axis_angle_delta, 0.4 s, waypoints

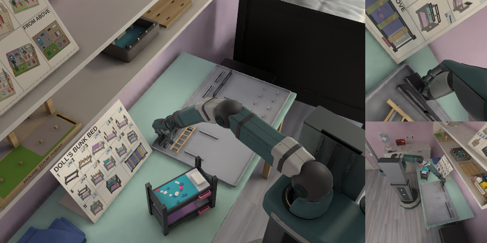R -22 -715 39, -25 -6 -97, 21 -98 0, 1, tips 15 38 124, 24 53 125, 6 54 125. Base. Camera 804 187 1508, -48 -45 -75, -68 73 -1

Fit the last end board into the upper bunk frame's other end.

position: 0.0 0.0 2.7; gripper: 0.0; thumb: 0.3 2.0 -0.8; index: -0.3 -1.0 -0.4; middle: -0.1 -0.9 -0.4
base: 0.0 0.0 0.0
